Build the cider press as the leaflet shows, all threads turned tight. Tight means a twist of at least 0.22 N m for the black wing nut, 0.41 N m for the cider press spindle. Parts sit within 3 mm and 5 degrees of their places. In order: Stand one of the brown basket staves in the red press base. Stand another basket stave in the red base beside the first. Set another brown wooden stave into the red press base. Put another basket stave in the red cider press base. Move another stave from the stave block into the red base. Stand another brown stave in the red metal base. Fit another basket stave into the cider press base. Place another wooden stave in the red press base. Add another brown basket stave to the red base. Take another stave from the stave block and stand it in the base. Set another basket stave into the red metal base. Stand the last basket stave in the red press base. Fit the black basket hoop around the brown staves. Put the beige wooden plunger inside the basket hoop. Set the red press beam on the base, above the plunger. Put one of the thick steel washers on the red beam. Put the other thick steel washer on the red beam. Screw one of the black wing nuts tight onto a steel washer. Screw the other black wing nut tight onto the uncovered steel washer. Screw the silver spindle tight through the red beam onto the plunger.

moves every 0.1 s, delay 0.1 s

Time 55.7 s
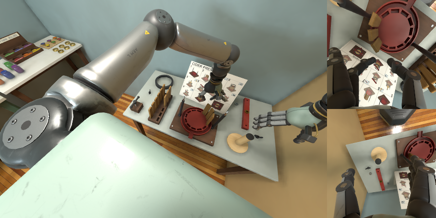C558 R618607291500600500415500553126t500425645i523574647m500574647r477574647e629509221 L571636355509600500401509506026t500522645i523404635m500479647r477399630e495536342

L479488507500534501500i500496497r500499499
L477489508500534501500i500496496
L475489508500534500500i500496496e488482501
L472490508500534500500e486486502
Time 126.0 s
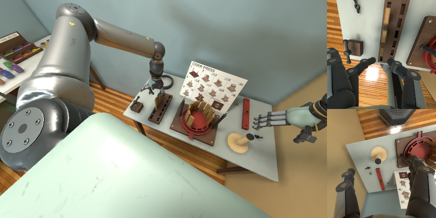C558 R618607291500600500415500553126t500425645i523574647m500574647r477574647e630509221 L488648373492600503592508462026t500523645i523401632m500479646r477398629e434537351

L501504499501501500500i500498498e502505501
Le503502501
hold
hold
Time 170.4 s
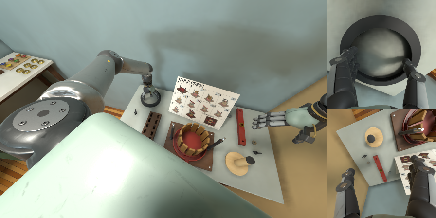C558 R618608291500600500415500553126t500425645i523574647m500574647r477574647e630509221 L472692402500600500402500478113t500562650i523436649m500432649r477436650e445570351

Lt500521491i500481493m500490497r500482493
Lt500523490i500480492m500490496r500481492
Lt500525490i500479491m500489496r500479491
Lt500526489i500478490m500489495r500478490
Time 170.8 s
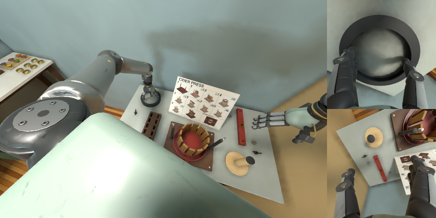C558 R618608291500600500415500553126t500425645i523574647m500574647r477574647e630509221 L472692402499600500402499478112t500560650i523434650m500430649r477434650e445570351

Lt500528488i500477489m500489495r500477489
Lt500529487i500476488m500488494r500476488
Lt500531486i500475487r500475487
Lt500533485i500474486m500488494
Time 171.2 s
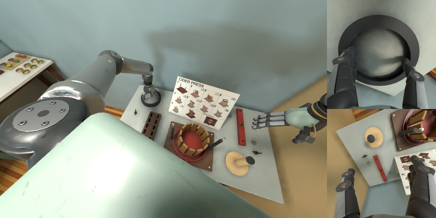C558 R618608291500600500415500553126t500425645i523574647m500574647r477574647e629509221 L472692402498600500402498478112t500559650i523433650m500429648r477433650e446570351

Lt500535485i500473486m500488494r500474486
Lt500536484i500473486r500473486
Lt500537483i500472485m500488494r500473485
Lt500538483i500471485r500472485
Lt500540483i500470484m500488495r500471484
Lt500541483m500488495r500471484
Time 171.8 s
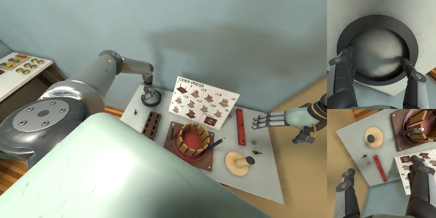C558 R618608291500600500415500553126t500425645i523574647m500574647r477574647e629509221 L473692402498600500402498478112t500556649i523430648m500427646r477430648e446570351

Lt500542482i500470483r500470484
Lt500543481i500469482r500470483
Lt500544480r500470483
L498500498t500545479i500468482r500469482
L498493498t500546477i500468481r500469481
L499483499501502498500t500548475i500468480r500468481
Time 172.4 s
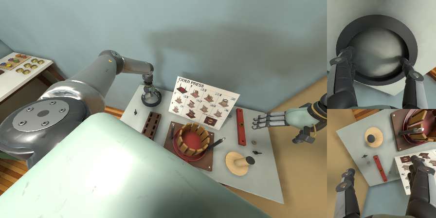C558 R618608291500600500415500553126t500425645i523574647m500574647r477574647e629509221 L473691402498600500402498478112t500556650i523429648m500426646r477429648e446570351

L501466499501506498500i500468479
L502453497500509499500t500550474i500467477r500468480
L505442494500513499500i500466476r500468480
L509436491500516500500t500551474i500466475m500491496r500467480
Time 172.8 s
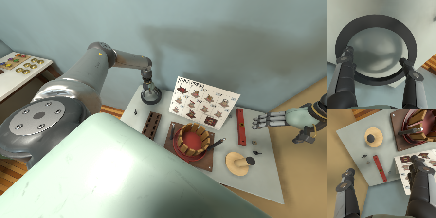C558 R618608291500600500415500553126t500425645i523574647m500574647r477574647e630509220 L473680401500600500401500486112t500554650i523427649m500425646r477428648e439561351

L513436487500518500500i500468477r500467480
L518439483499519500500t500552473i500470478e494466498
L524442477499518500500t500552473i500472480r500467478e497467498
L530447472500517500500t500553472i500474481m500492496r500467477e502470498
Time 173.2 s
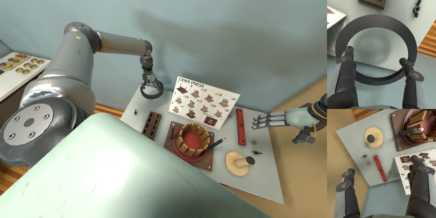C558 R618608291500600500415500553126t500425645i523574647m500574647r477574647e630509221 L478653397500600500401500512112t500554650i523427649m500425646r477428649e430545350

L536455466500516500500i500477482r500466476
L541464462499516501500i500481484r500467476
L545473459499515501500i500479486r500468477
L547480457500515500500i500479489r500470479
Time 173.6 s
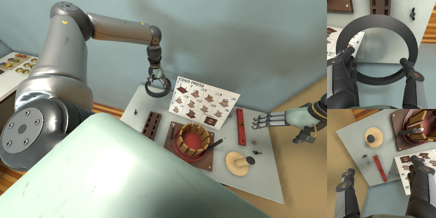C558 R618608291500600500415500553126t500425645i523574647m500574647r477574647e630509221 L493634383500600501407500537112t500556650i523431645m500426647r477429650e432535350

L544484455500514500500i500479490r500471479e529488503
L544485452499514499500i500477491r500473480e533487502
L541485450499514500500r500475481
L538485448500515500500i500474491m500487494r500476482e535485499
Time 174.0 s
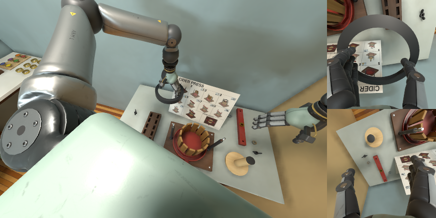C558 R618608291500600500415500553126t500425645i523574647m500574647r477574647e629509221 L512627364500600501417500556112t500559649i523434645m500429648r477432650e444529351

L535485445500515499500i500472491e536479495
L530485445499514499500i500471490m500484493r500470486e534483494
L527486444499514500500i500468487r500468487e535488494
L527488442499515500500i500466484m500482492r500467487e539490492
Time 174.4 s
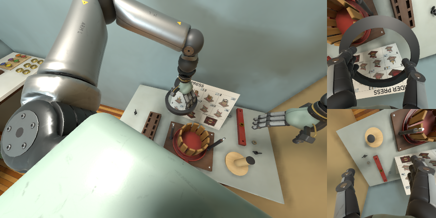C558 R618608291500600500415500553126t500425645i523574647m500574647r477574647e629509221 L527622341500600501431499573112t500561649i523435648m500430648r477436645e458522350

L526494441500517500500i500465482r500467486e543494490
L525501441500519500500i500464481m500481491r500466485e546498488
L523514448499519500500i500463480r500465484e546507488
L520528454499519499500i500462479m500480490r500464483e544517489
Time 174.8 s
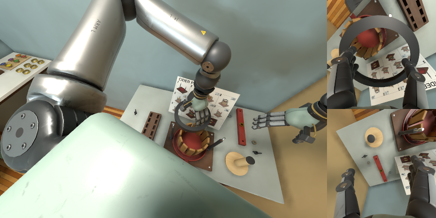C558 R618608291500600500415500553126t500425645i523574647m500574647r477574647e629509221 L538620316499600501452499588112t500560649i523434650m500430648r477434647e477519345

L513538469500517499500i500462477r500464481e536525492
L505540484500513500500i500462476m500480490r500463479e524526496
L500532494499508500500i500461475m500480489r500463478e513522499
L498520500500503499500i500461474r500463477e504513501
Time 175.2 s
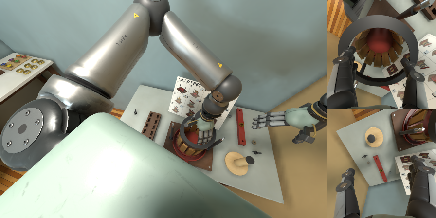C558 R618608291500600500415500553126t500425645i523574647m500574647r477574647e629509222 L545635302499600500476499597112t500558649i523432650m500428648r477432649e493528341

L498509500i500461474r500463476
L499503499i500461474r500463475
L499499499i500461474m500482490
Li500460473r500464474
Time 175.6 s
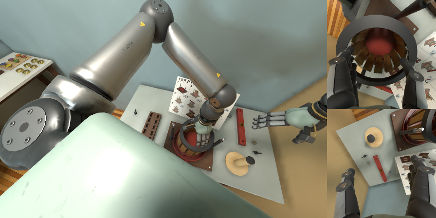C558 R618608291500600500415500553126t500425645i523574647m500574647r477574647e629509221 L545641302500600501478500598112t500555650i523429648m500426646r477428649e496532341

Lr500466476
Li500460472m500483491r500468477
Lm500484492r500471479
Lr500473480
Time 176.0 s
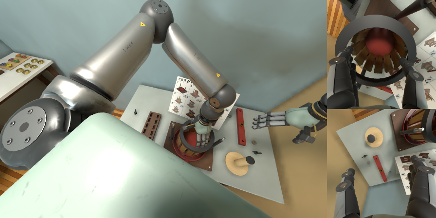C558 R618608291500600500415500553126t500425645i523574647m500574647r477574647e629509221 L545642302500600500478500598112t500553650i523428648m500424645r477426648e495532341

Li500463473m500485493r500476482
Li500464474m500486493r500478483
Li500466475r500479484
Li500467476r500478486
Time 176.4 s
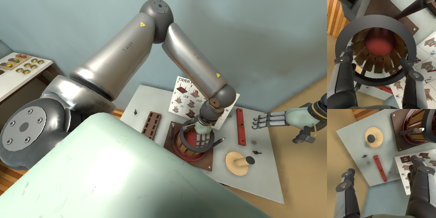C558 R618608291500600500415500553126t500425645i523574647m500574647r477574647e629509221 L545641302500600501478500598112t500554650i523427649m500424646r477428647e495532341

Li500468477m500486493r500477487
Li500469478r500477488
Li500470478m500487493r500477489
Li500471479r500477490
Li500473480r500476490
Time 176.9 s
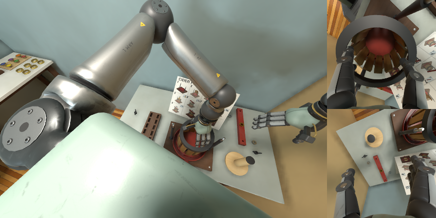C558 R618608291500600500415500553126t500425645i523574647m500574647r477574647e629509221 L545641302500600500478500598112t500555650i523428649m500425647r477430645e495532341

Li500474481m500486493r500475490
Li500478483r500472488
Lr500469485
Lm500483492r500468484
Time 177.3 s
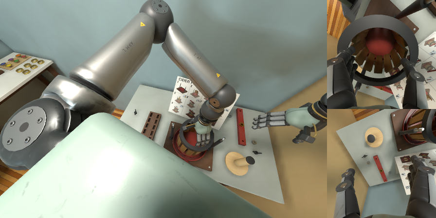C558 R618608291500600500415500553126t500425645i523574647m500574647r477574647e629509221 L545641302500600500478500598112t500558649i523433646m500428647r477432648e495532341

Li500472488r500467483
Li500471488r500466481
Li500471488m500482491r500466480
Li500470487r500466478
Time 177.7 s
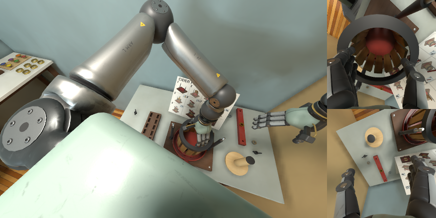C558 R618608291500600500415500553126t500425645i523574647m500574647r477574647e629509221 L545641302500600500478500598112t500558649i523433645m500428648r477431650e495532341

Li500470486m500482490r500465477
Li500470486r500464475
Li500468485m500481490r500463474
L497499501498500499500i500467484
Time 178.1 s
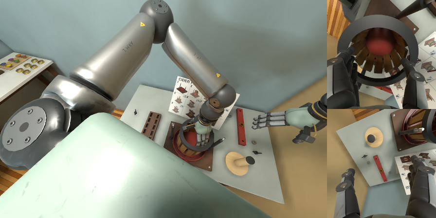C558 R618608291500600500415500553126t500425645i523574647m500574647r477574647e629509221 L545641302500600500478500598112t500558649i523432647m500428647r477430650e495532341

L496500502497500498500i500466482m500481490r500465475
L496501502497500499500m500481490r500467477
Li500466480r500470478
L499501500r500472480
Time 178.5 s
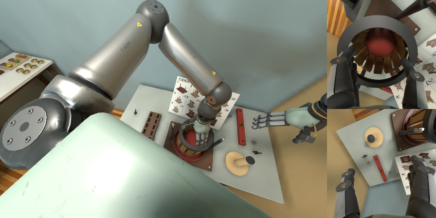C558 R618608291500600500415500553126t500425645i523574647m500574647r477574647e629509221 L544642302501600497478503598112t500557650i523431649m500427647r477429650e492533343

L500503499i500465479m500481490r500474481
L499504499i500464478r500479483
L499504499m500480490
L499503499i500463477r500476487
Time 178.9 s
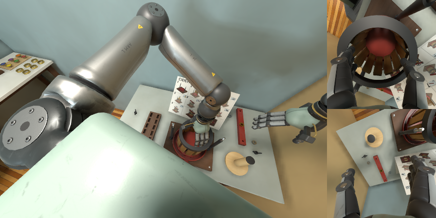C558 R618608291500600500415500553126t500425645i523574647m500574647r477574647e629509221 L544644303501600497478503597112t500557650i523431649m500427647r477432646e492534343

L499502498i500462476r500477490
L499502497i500461475m500480489
L499503498501500500500i500461474r500476491
L498504499503500500500i500460474r500475491
